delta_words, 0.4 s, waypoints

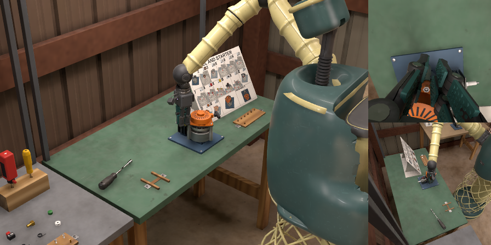R 0 1145 1986, 1 100 0, -44 0 90, 14. Base. Camera 1279, 0 50 86, 100 0 0

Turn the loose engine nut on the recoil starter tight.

R left 7 up 2 away 13 tipaway 0 B500500500
